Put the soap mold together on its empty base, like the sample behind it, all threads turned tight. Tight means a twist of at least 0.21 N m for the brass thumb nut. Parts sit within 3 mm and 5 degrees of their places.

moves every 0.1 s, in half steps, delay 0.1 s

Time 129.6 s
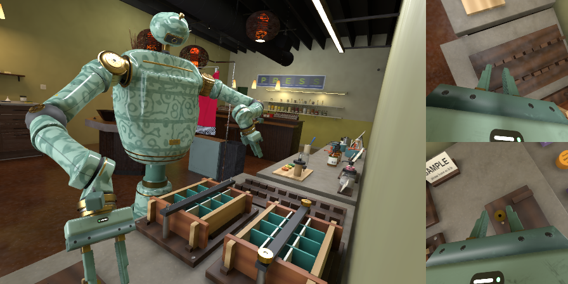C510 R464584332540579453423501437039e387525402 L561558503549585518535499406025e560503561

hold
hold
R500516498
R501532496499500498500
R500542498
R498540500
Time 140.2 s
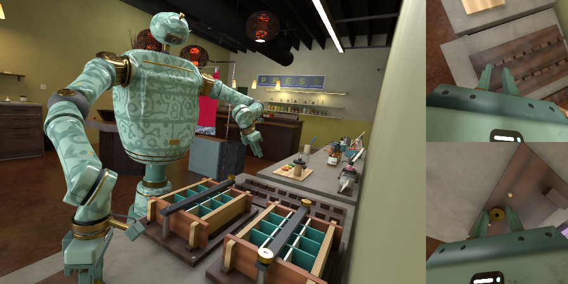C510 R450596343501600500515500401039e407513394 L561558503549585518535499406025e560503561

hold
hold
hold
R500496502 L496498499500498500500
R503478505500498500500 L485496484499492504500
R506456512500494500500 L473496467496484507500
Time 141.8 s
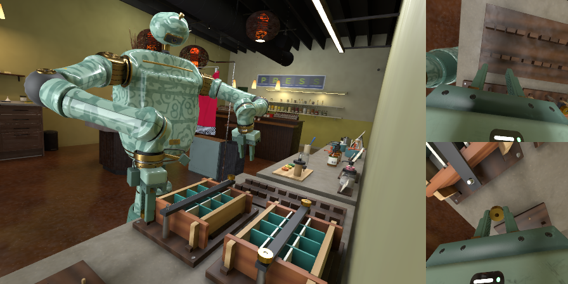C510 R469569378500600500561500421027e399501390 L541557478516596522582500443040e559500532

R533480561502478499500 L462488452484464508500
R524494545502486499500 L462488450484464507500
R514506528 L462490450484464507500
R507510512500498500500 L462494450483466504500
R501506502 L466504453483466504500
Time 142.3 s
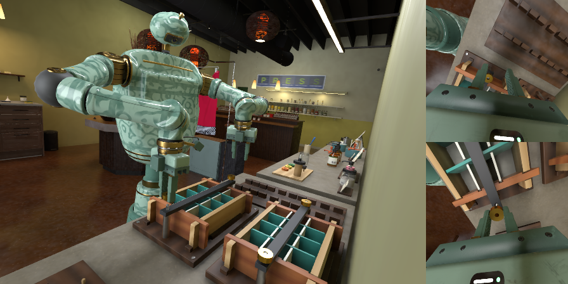C510 R476567390501600500572500431027e404501390 L532554467504599513595500469040e558500526

L469516456485468505500
L477526468485472503500
L486532482487476501500
L494530492492484500500e492532506
L499524498
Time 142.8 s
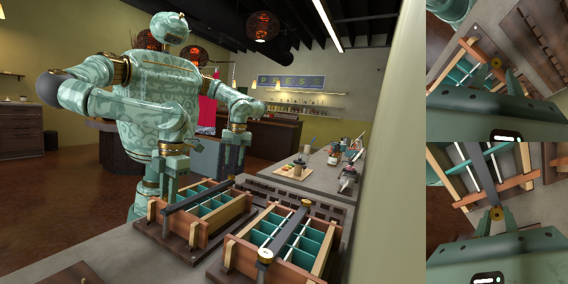C510 R476568390501600500572500431027e404502390 L525559457500600501600500497040e555505523

L498512500498498500500
hold
L500500502
hold
R500500502
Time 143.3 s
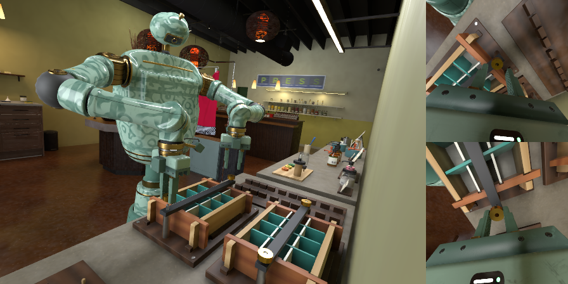C510 R476568390501600500572500430027e404502390 L525562456500600499600500500040e554508523

hold
hold
R500500502
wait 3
R498504500 L500508500
R498508500 L498520500
R500514500 L498530500
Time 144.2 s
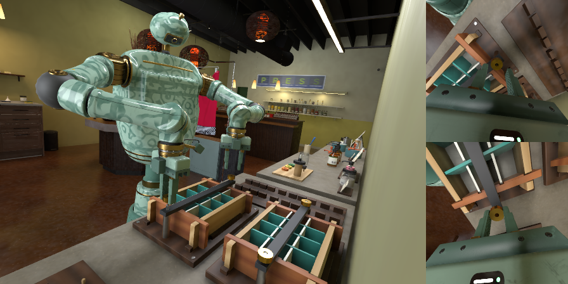C510 R476569390501600500572500430027e404502390 L525563456500600499600500500040e554508523

R500516500 L498534500
R500514500 L500532500
R500514502 L500528502
R500508502 L500518500
R499506504 L500512500
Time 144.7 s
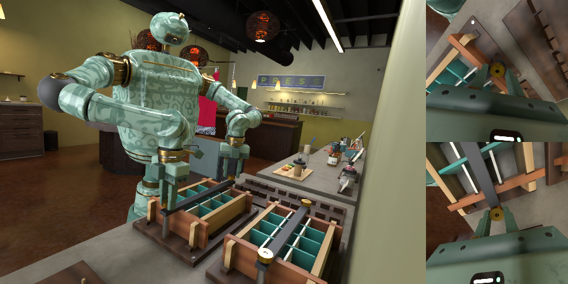C510 R476573389501600500572499430027e404504390 L525572456500600499600500500040e552513524

L500506502
L500502502
hold
hold
L500498500500500500461
hold
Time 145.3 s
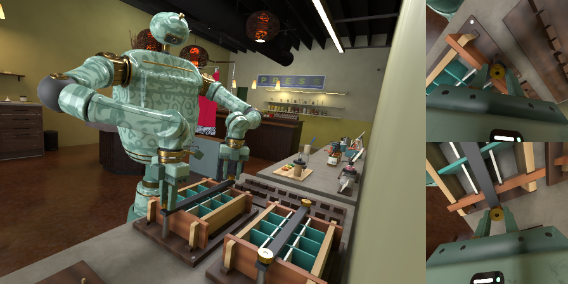C510 R476573389501600500572499430027e404504390 L525573456500600499600500500040e551514524

hold
hold
R499502504500522500500 L500498502500524500500
R499502504500566500500 L500498502500564500500
R499502504500598500500 L500498502500596500500
R499502504500608500500 L500498500500606500500
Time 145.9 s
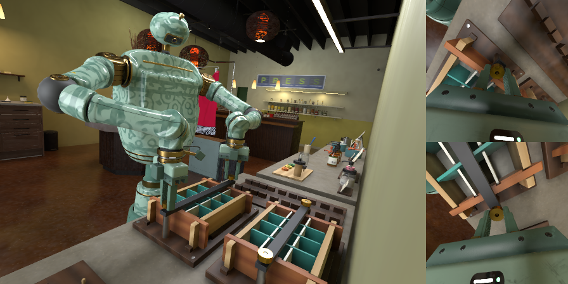C510 R476573389501600500556499417027e404505391 L525573456500600499598500480029e551515524

R499502504500612500500e497530514 L500498500500610500500e493514503
R500502502500612500500 L500498500500608500500
R500502502500612500500 L500498500500608500500
R500502502500612500500e499514506 L500498500500608500500
R500502502500612498500e499508504 L500498500500608500500
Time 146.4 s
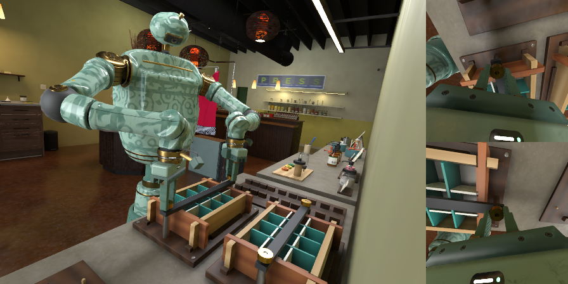C510 R476573390500600500462500407027e403511393 L525573456500600499539499408029e550517525

R500502502500612500500e500504502 L500498500500610500500
R500502502500612500500e500502502 L500498500500610500500
R500502502500612500500e498500500 L500498498500608500500
R498502501500610500500e498502501 L500498498500608500500
R498502500500612500500e498502500 L500498498500608500500
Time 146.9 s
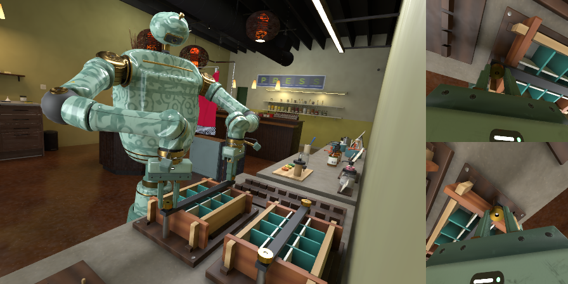C510 R476573390501600500400500491027e403512394 L525573456499600499437499422029e548520525

R498502500500612500500 L500498498500608500500
R498502500500612500500e498502501 L499498498498608500500
R498502500500612500500e498494500 L499498498498610500500
R498502500500612500500e498498500 L499498498500610500500
R498502500500612500500e498502500 L499498498500608500500
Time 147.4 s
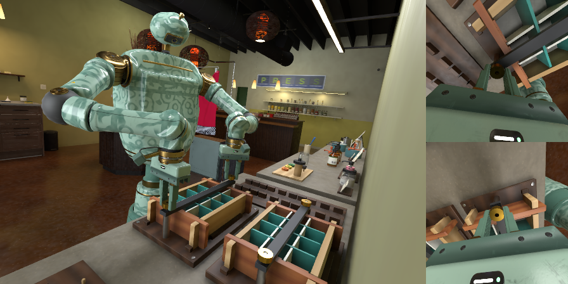C510 R476573390500600500431500572027e404512394 L525573456499600499400499499029e547521526

R498502500500612500500 L499498498500608500500
R496502501500610500500 L499498498498586500500
R496502501500612500500 L497498497498544500500
R496502501500588500500
R496502501500544500500
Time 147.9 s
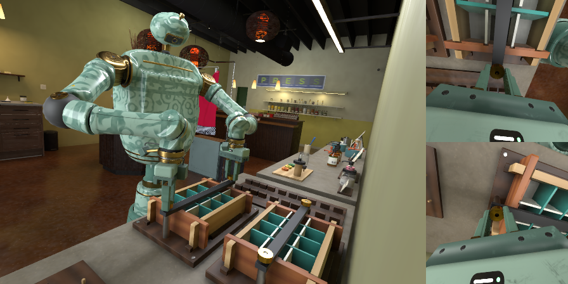C510 R476573389501600500523500597027e403516395 L525573456500600499428500569029e547523526

R498502501500514500500
hold
hold
R496504501500500500511 L497498497500500500510
L497498497500500500509
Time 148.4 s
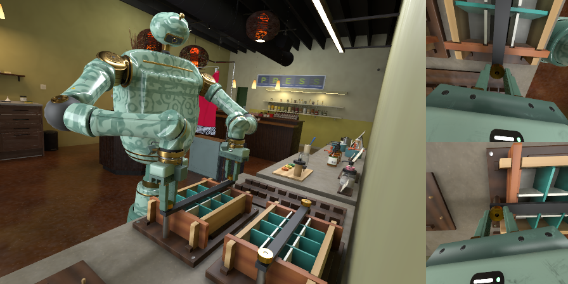C510 R476573389501600500542500591027e403517396 L525573456500600499428500570029e547523526

R498500500
hold
R501498502500474500500 L500500502498474500500
R500498500500430500500 L500500502498430500500
R499498498500396500500 L500500500500398500500e501498502
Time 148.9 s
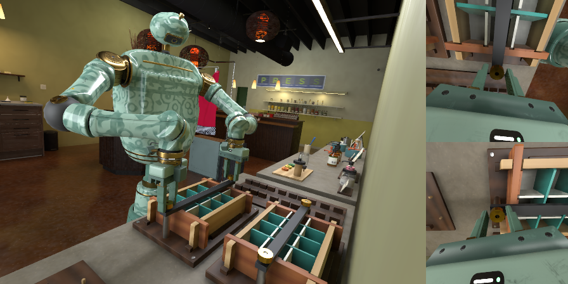C510 R476573390501600500537499593038e403517396 L525573456500600499424500565038e547523525

R498498500500386500500 L500500500500386502500
R500498500500386500500 L500500502500384502500
R500498502500386500500 L501498502500384500500
R500498502500384500500 L500498502500384500500
R500498500500384498500 L498498500500384500500
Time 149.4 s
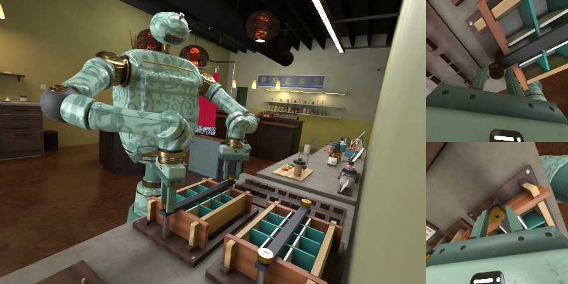C510 R476573390500600500442500582038e404510393 L525573456499600499404499473038e548521526

R500498500500384498500 L498500500500386500500e502496499
R500498500500384500500 L500500500500384500500
R500498500500386500500 L500500502500384500500
R500498500500384500500 L500498502500384500500
R500498500500384500500 L500498500500384500500
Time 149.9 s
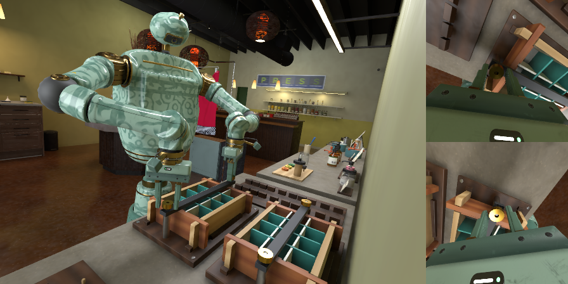C510 R476573389500600500400500491038e405504390 L525573456500600499475499403038e549519525

R500498502498384500500 L500498500500384500500
R500498502500384498500 L500500500500384500500e502494499
R500498502500384500500 L500500502500384502500
R500498500500384500500 L500500502500384502500
R500498500500384500500 L500498502500384500500
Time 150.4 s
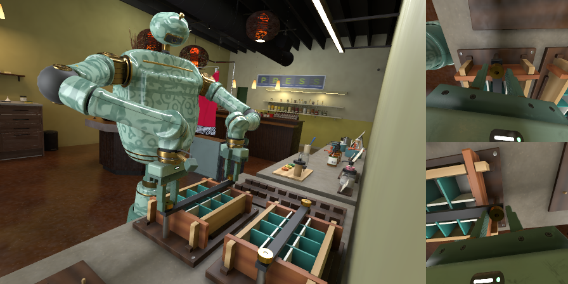C510 R476573390500600500468500405038e406497389 L525573456500600499578499438038e551516525

R500498500500384500500 L500498500500384500500
R500498500500384500500 L500498500500384500500
R500498500500384500500 L500500502500384500500e502496499
R500498500500384500500 L500500502500384500500
R500498502500384500500 L500500502500384500500
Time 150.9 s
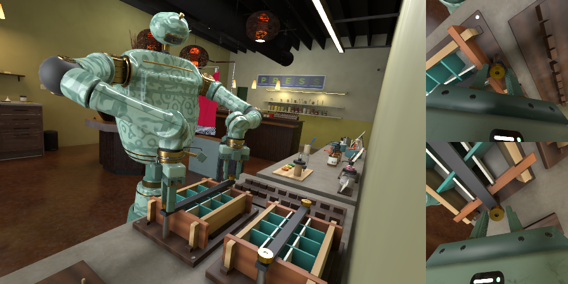C510 R476573389500600500557500418038e408493388 L525573456500600499596500527038e551514524

R500496502500386500500 L500498500500384500500
R500498500500384500500 L500498500500384502500
R500498500500384500500 L500498500500384502500
R498498500500410500500 L500500502500408500500e500498500
R498498501500454500500 L498500501500454500500
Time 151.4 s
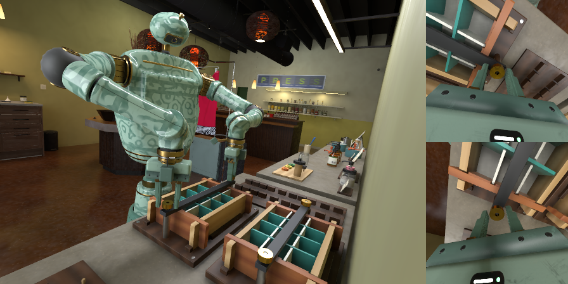C510 R476572389501600500600499509038e409488387 L525573456499600499525501597038e553511523

hold
R500500502
L500498500500500500500
hold
hold
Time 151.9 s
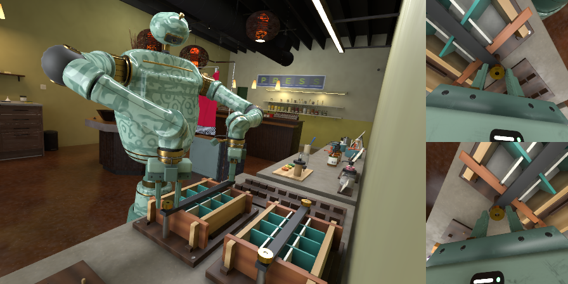C510 R476572390501600500596499528038e410487387 L525573456499600499505501600038e552511523

hold
R500500500500500500462 L500500500500500500462
hold
hold
L500500500
R498498501500508500500 L500500500498508500500
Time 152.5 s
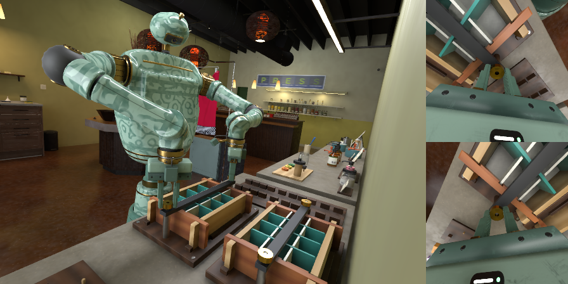C510 R476572389501600500596499528027e410488387 L525573456499600499505501600029e552511523

R498500501500546500500 L500500500498546500500
R498500501500588500500 L500500500500588500500
R498500501500610500500 L500500500500612500500
R498500501500616500500 L500500500498616500500
R500500502502618500500 L500500500498616500500
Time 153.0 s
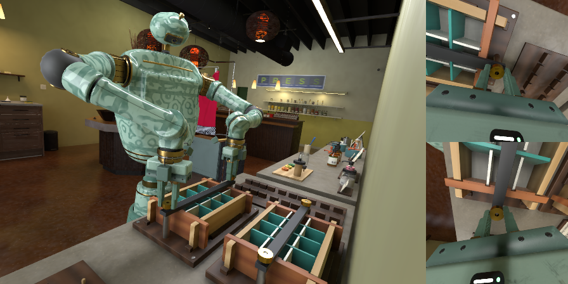C510 R476572389501600500595499467027e409490388 L525573456499600499563501578029e552512524

R500500502502616500500 L500500500500616500500
R500500500500616500500 L498500500500616500500e493516503
R500500500500616500500 L498500500500614500500
R500500500500616498500 L498500500500614500500
R500500500500614498500 L498500500500616500500
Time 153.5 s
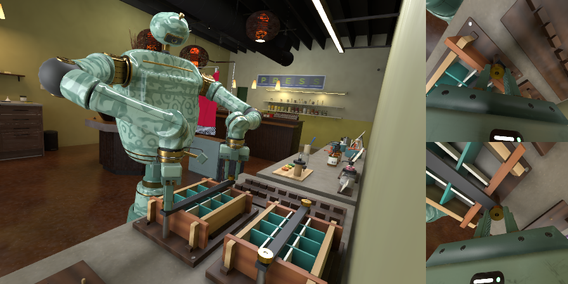C510 R476573390500600500518500402027e407495388 L525573456500600499599500485029e551515524

R500500500500614500500 L498500500500616500500
R500500500500616500500 L498500500500616500500
R500500500500618498500 L498500500500616500500
R500500500500616498500 L498500500500616500500e493516504
R500500500500616500500 L498500500500616500500
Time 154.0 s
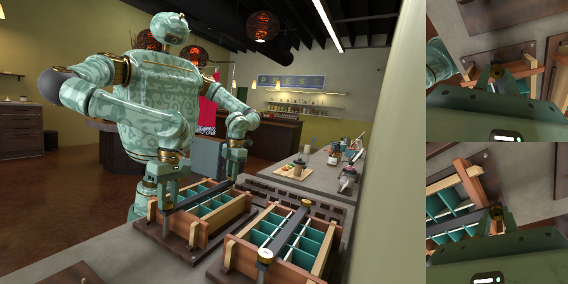C510 R476573390500600500418500443027e405501390 L525573456500600499527499404029e550517525

R498500500500614500500 L498500500500616500500
R498500500500614498500 L498500500500616500500
R498500500500616500500 L498500500500616500500
R498500500500616500500 L498500500500616500500
R498500500500616500500 L498500500500616500500e491512502
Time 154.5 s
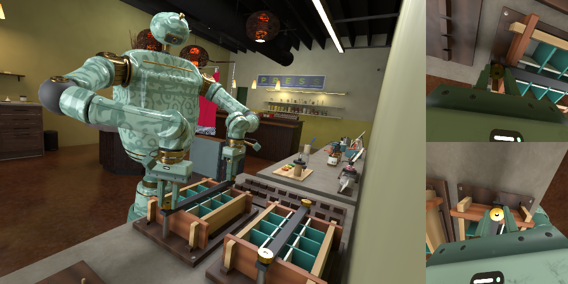C510 R476573390501600500409500542027e404507391 L525573456500600499430499428029e549519525

R498500500500616500500 L498500500500616500500
R498500500500616500500 L498500500500616500500
R498500500500616500500 L498500500500616500500
R496500499500616500500 L498500500500616500500
R496500501500616500500 L498500500500616500500e492514500
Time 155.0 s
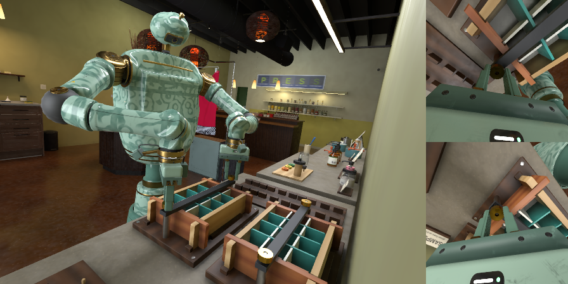C510 R476573390501600500491500600027e403513394 L525573456499600499403500524029e547521526

R496500501500608500500 L498500500500608500500
R496500501500568500500 L498500500500568500500
R498500501500526500500 L498500500500526500500
hold
hold
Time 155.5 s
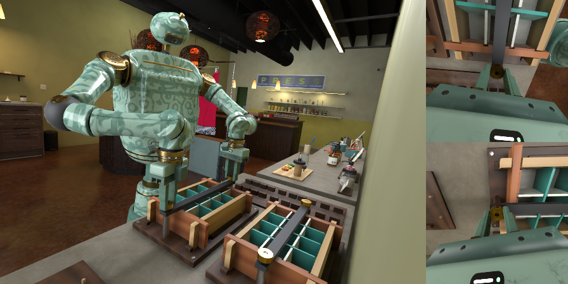C510 R476573389501600500542500591027e403517396 L525573456499600499428500569029e546523526

R496500501500500500511 L498500500500500500510
L498500500500500500509
R498500501
hold
R501498502500490500500 L502498500500492500500
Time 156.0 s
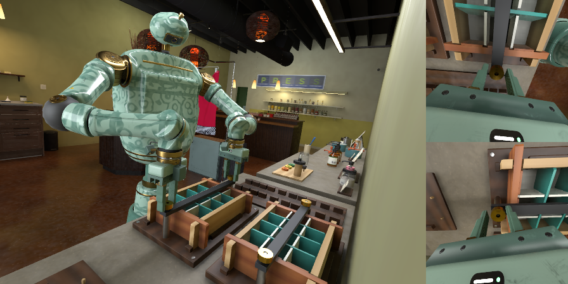C510 R476573389501600500542500591038e403517396 L525573456499600499428500569038e546523526

R501498502500452500500 L500498500500454500500
R500498500500410500500 L500500500500410500500
R498500500500388500500 L500500500500388500500
R498500500500384500500 L500498502500384500500
R500498500500384500500 L500498502500384500500e502496500
